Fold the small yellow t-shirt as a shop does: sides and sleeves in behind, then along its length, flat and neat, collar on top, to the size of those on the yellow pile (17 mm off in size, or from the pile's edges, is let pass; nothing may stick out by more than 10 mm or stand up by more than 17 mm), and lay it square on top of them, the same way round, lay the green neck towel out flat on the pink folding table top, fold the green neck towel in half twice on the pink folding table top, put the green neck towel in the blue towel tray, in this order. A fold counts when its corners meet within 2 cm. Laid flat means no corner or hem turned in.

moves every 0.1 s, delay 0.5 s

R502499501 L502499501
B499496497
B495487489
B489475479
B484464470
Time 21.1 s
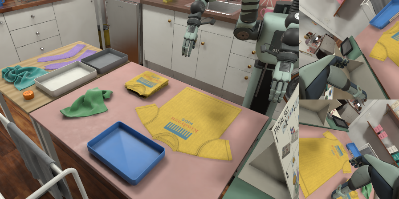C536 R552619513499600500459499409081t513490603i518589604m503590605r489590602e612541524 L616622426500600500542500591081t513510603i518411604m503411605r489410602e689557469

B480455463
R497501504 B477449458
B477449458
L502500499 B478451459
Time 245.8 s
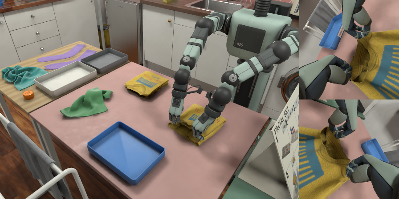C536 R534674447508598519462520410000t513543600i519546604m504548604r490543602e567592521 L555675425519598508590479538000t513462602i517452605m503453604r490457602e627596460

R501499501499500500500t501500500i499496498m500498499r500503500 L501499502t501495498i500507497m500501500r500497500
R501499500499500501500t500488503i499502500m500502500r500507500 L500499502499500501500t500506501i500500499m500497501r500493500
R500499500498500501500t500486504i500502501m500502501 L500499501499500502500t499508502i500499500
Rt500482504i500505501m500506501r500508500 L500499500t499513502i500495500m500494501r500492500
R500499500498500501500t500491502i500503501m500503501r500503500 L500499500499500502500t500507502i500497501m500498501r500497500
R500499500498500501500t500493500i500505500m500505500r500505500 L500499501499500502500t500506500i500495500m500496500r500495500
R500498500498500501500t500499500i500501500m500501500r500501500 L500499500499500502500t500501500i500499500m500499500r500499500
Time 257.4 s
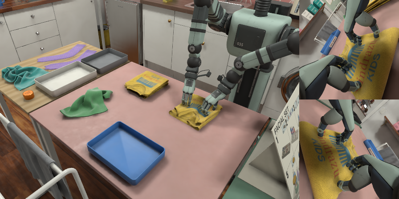C536 R552678490500600499466499406044t513511604i518567605m504568605r490568602e565564536 L574679470500600500591500541044t513489604i518432605m503432605r489432602e640583453

R501501518500499500500m499500501 L503500516500499500500
R501501518501499500500 L503500516
R501501518501499500500 L504500516500499500500t499501499i500501500
R502501518 L504500516t499502499
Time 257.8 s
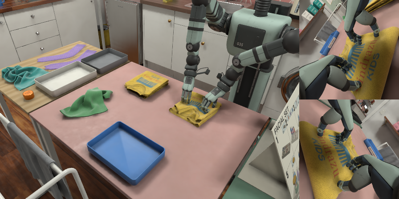C536 R553678496500600499467499406044t513511604i518568605m504568605r490568602e562563539 L575679476500600500591500542044t513489605i517432605m503432605r489432602e637583455

R502501518500499500500 L504500517499499500500
R501501518500498500500m500499500 L504500517i501501501m499500500
R501502518 L503500517500499500500
R502501518 L503500516t499502500
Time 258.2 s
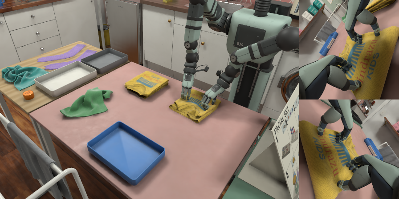C536 R553678503500600499469499405044t513511605i517568605m503568606r490568602e559563543 L577679483500600500590500544043t513488605i517432605m504432605r489432602e632582459

R503501517501499500500t499499499 L504500515500499500500
R502501516i500499500 L504500515500499500500i500500499
R502501515 L503500515500499500500
R502501515 L503500513
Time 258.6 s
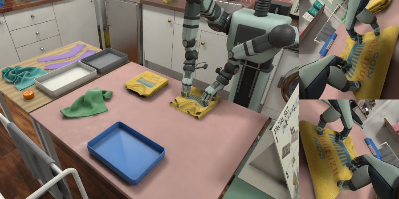C536 R553678509500600499471499404044t513511605i517568605m503568606r490568602e556563546 L578679489500600500589500545043t513489604i518433606m504432605r489432602e628582463

R502501514500499500500t500499500m500499499 L503500512e494504506
R502501512 L503500511500499500500t498502500
R502501510501499500500m501499499 L503500510
R502501508 L503499507
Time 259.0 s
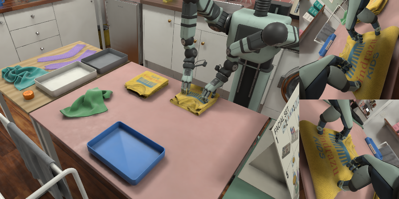C536 R554678516500600499471499404044t512511604i518568605m503568606r490568602e553563551 L579679496500600500589500546043t513489604i518433606m503432605r489432602e624582469

L502500504
Rm500500501
L501500500t500502500
hold
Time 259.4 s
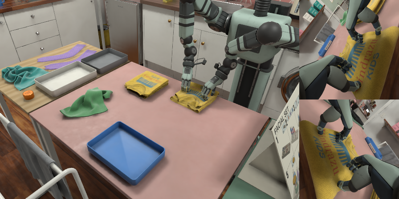C536 R555679521500600499472499404044t513511604i518568605m503567605r490568602e549564556 L579679501500600500588500547044t512489604i518433605m503432605r489432602e620583473

R501501502 L502499501
R502501504t499499501m500501500 L503500502m501500500
R504501505 L504500503
R504501505m499501500 L504500504
R503501504 L504500503
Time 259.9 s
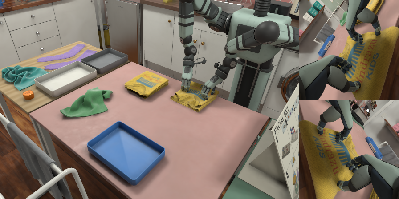C536 R555679522500600499473499404044t513511604i518568605m504567605r490568602e548564557 L580679502500600500588500547044t512489604i518433605m503432605r489432602e619582475

Ri500498500 Lm499500500
hold
Rt500500499
Lt500502501
